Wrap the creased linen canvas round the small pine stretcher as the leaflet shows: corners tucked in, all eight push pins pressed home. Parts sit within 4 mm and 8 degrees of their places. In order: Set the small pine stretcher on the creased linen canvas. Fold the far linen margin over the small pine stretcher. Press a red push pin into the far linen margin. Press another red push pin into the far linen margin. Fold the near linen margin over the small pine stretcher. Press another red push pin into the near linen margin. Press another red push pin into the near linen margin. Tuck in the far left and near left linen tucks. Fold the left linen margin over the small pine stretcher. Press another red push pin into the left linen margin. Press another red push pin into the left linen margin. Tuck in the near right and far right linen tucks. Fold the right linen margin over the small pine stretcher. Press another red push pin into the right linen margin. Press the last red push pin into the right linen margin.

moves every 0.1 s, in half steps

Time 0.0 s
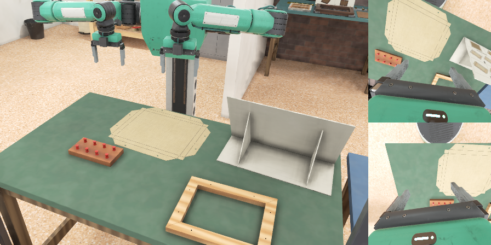C532 R423631573500600500598500480110e344590620 L498620522500600500598500480110e585578554

R500498503 L500498503
Le498486503
R502498501 Le499466509
Le497448515
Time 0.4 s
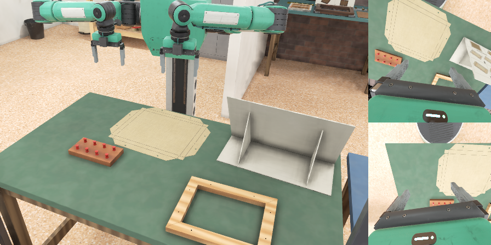C532 R423631573500600500598500480110e344590620 L498620522500600501598500480110e585574555

Le494440518
Le491442519
Le491452516
hold
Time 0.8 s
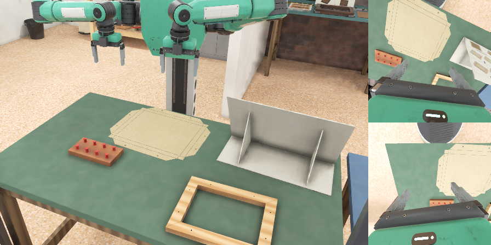C532 R423631573500600500598500480110e344590620 L498620522501600501598500480110e584563559

hold
hold
B500501499
B501506497
B502514492
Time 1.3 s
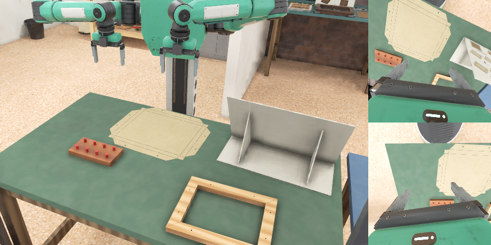C532 R423631573500600500598500480110e345590620 L498620522501600501598500480110e584562559

B504523486
B506532481
B507540476
B508548471
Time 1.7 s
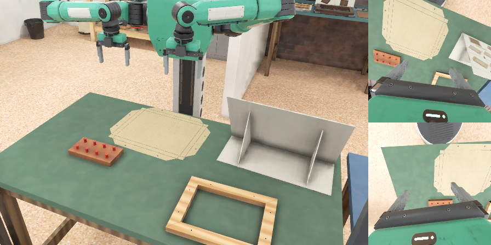C532 R430631572500600500597500475110e354590623 L502620517501600501597500475110e590562549

B510554467
B511560464
B512564462
B513569459
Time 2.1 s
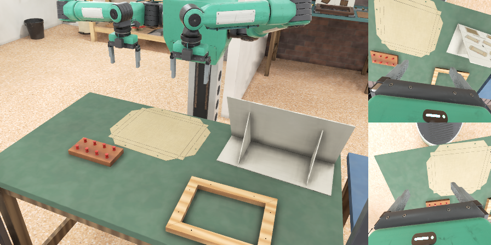C532 R443631570500600500594500465110e372590629 L508620508501600500594499465110e599562531

R504498501 B514570458
B514572457
B514572457
L502498501 B513571458
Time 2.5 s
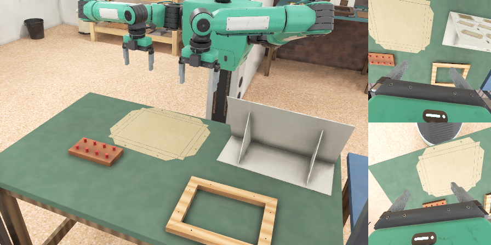C532 R458631565500600500589500454110e394590632 L516620495501600501589500454110e608562507

B513569458
B512564461
B511559464
B510554468
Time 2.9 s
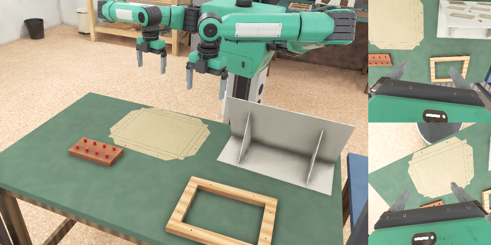C532 R471631559499600500583501444110e416590633 L521620483501600501583500444110e614562484

B509548471
B507541476
B506532481
B504524486
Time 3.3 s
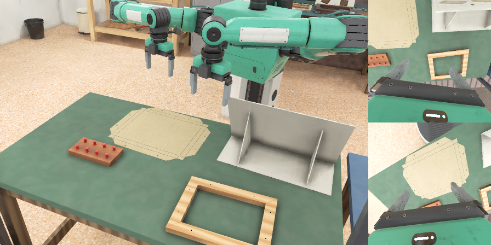C532 R479631554499600500579501438110e429590632 L523620475501600501579500438110e616562469

B502515491
hold
hold
hold
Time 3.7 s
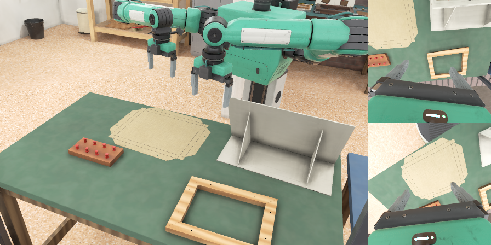C532 R481631553499600500578500437110e432590632 L524620473501600500578500437110e617562466

hold
hold
hold
hold
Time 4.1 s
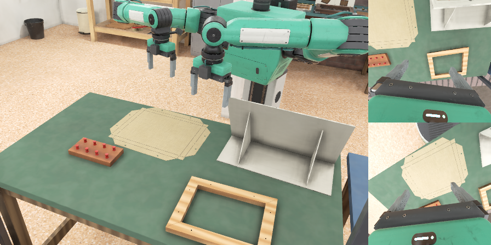C532 R481631553500600500578500437110e432590632 L523620473501600500578500437110e616562466

hold
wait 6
L503496502
hold
hold
